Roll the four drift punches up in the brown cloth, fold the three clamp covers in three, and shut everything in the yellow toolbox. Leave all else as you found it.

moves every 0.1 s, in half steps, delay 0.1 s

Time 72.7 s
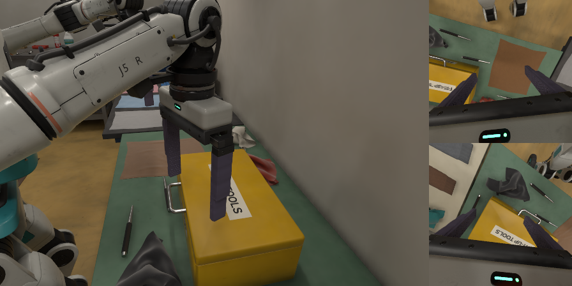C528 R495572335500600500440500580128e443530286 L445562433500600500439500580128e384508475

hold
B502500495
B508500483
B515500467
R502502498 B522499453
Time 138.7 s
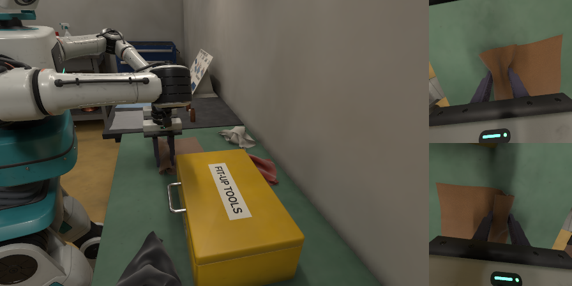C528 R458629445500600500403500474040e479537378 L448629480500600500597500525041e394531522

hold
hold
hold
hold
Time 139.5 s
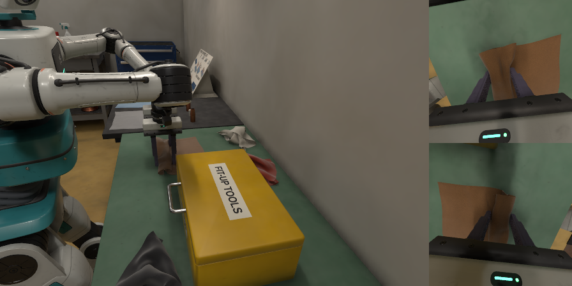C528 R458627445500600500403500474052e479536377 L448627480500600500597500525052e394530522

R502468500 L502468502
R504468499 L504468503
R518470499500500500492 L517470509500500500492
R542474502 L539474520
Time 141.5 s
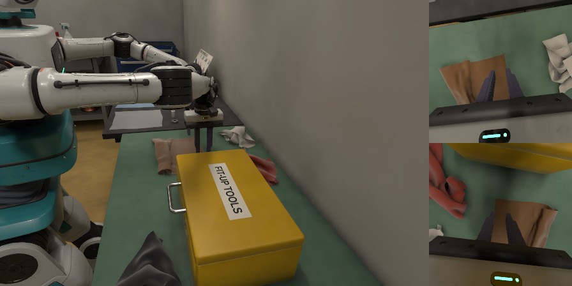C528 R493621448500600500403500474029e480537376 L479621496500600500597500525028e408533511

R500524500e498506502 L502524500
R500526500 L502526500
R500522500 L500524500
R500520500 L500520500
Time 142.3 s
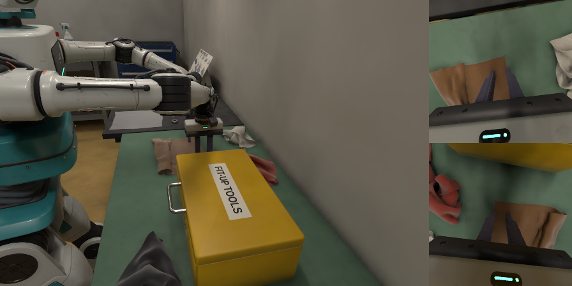C528 R493630448500600500403500474029e479541378 L479630496500600500597500525028e409538509

hold
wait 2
R500504500500500500496 L500504500500500500496
hold
R498504500500500500496
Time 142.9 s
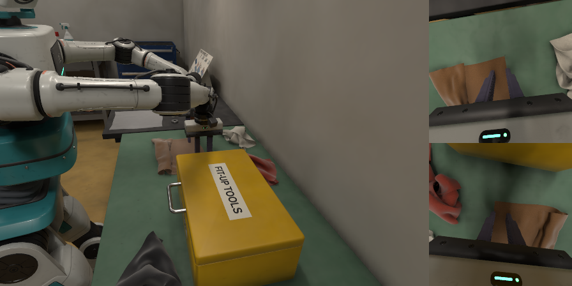C528 R493630448500600500403500474028e479541378 L480630496501600500597499525027e409538509

R498504498500500500497
R500504498500500502490
hold
R498504500500500500505 L498504500500500502496
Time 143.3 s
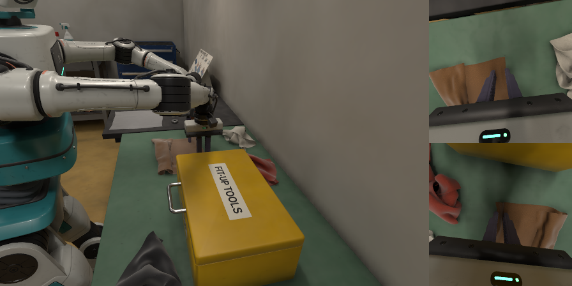C528 R493630448500600500403500474014e479541378 L480630496501600500597499525024e409538509

L496504499
R496504497 L496504499500500500496
R494504497 L494504499
R494504497498500502497 L494504501500500502496
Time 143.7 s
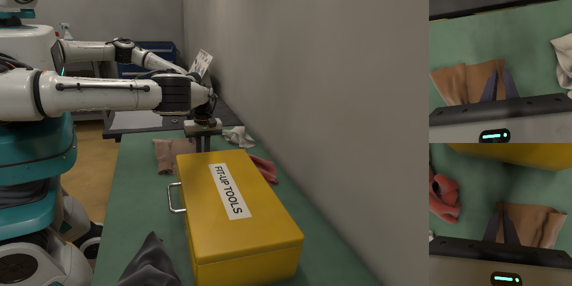C528 R492630448500600500403501474019e479541377 L479630495501600500597499525016e409538509

R494504497 L494504501
R494504497500500500490 L494504499500500500494
R494504497500500500490 L494504499500500500494
R494504497 L492504499500500502495
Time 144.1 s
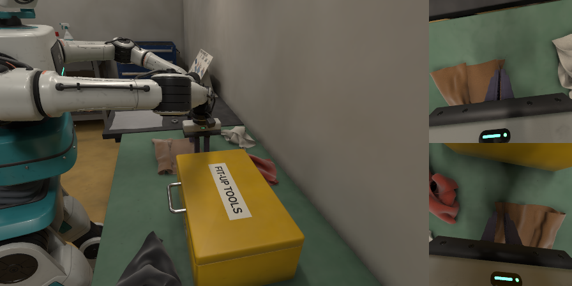C528 R491630448501600500403501474010e479541377 L478630495501600500597499525004e409538510

R492504497500500502495 L490504498
R492504497500500502495 L492504499
R496504497500500500495 L494504499500500500500
hold
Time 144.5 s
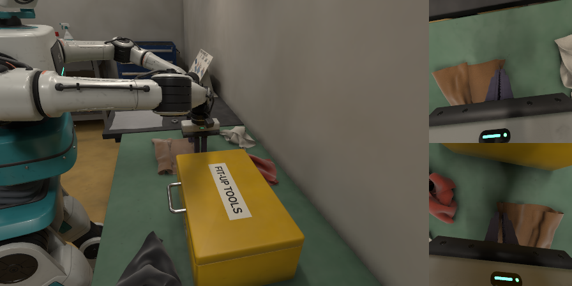C528 R490630448500600500403500474010e479541376 L477630495500600500597500525002e408537511

hold
hold
hold
hold
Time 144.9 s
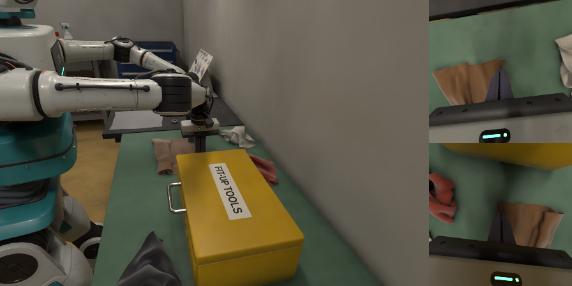C528 R490630448500600501403501474002e479541376 L477630495501600500597499525002e407537511

R500502498 L500500500
R500498498 L500496500
R498490498 L498490500
R498480500 L498482500
R496470499 L496472499
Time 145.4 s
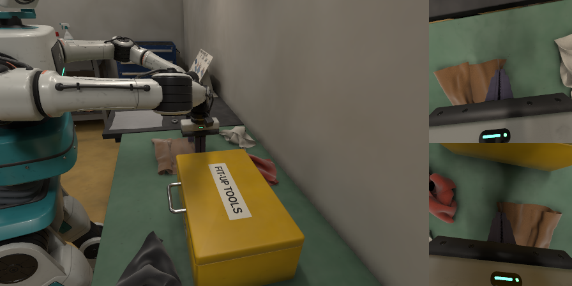C528 R490628447500600500403500474002e480540376 L476628495500600500597500525002e407537511

R492464499500500498500e503470492 L492464499500500498500
R486456496501500496500 L486458496501500496500
R483454495501500496500 L483454495501500494500
R479454495501500494500 L479456495501500496500
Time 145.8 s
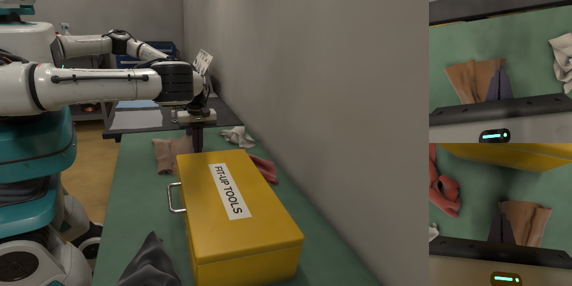C528 R487619447502600501403503474002e480534374 L474620494503600501597497525002e404531514

R477454494501500494500 L479456495501500496500
R471456491501500494500 L471456491501500494500
R463456490501502494500 L465458491503500494500
R455460489501500494500e497464491 L459462490503500496500
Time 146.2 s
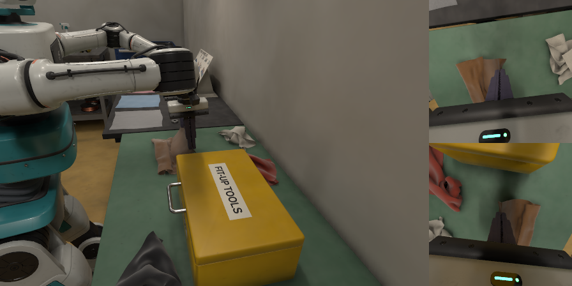C528 R482609445508600502404508475002e481528371 L468610493508600502596492525002e397525519

R453468487501500494500e497466493 L453468489501500496500e456480520
R452480486501500496500e496476497 L451480488501500494500
R449490488501500494500 L451492488501500494500
R446502485501500494500 L449502488501500494500
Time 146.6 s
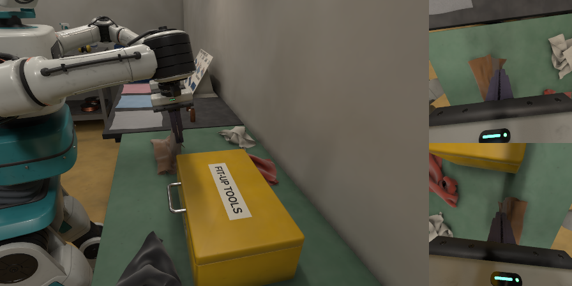C528 R471603443513599503404513475002e481521369 L458604490513599504596487525002e387520524

R446506485501500494500 L448504486501500492500
R448506486501500494500 L450506486501500492500
R449510488501500492500 L452510486501500494500
R453520489501500492500 L455520489503500494500
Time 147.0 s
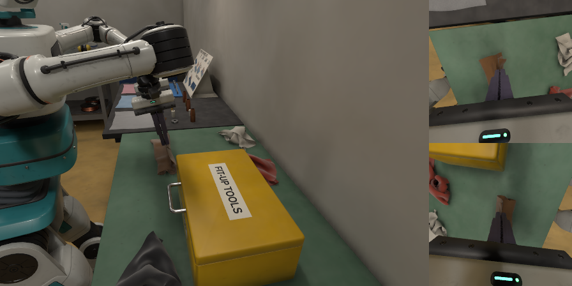C528 R459604439518598505405519475002e480519371 L447605487519598505595481525002e377521528

R457528489501500492500 L457528489503500492500e470510510
R459534490501500494500 L461534490501500494500e472512510
R463538490501500496500 L465536492501500494500e479518507
R471538491 L471536491
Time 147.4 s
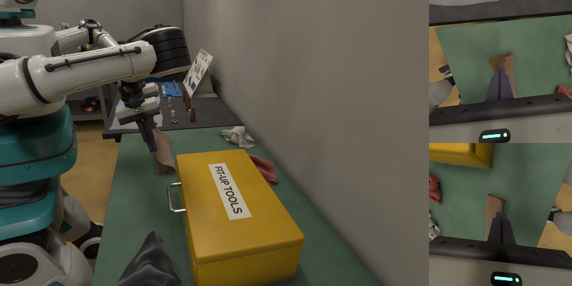C528 R449611437524597506406525476002e478520377 L437611485524597506594475524002e370523530

R477536494500498498500 L477534492
R483534495 L483532495
R484532496 L484532498
R488528496 L488530496e495526503
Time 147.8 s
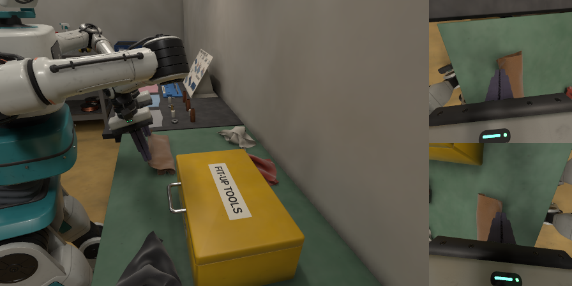C528 R445619436525597506407526475002e477525382 L433619484525597507594475524002e368527531

R492526499 L492524497e493532503
R494522499e497508508 L496518499e495520503
R498514500 L498514500e500508502
R500506500502500500500
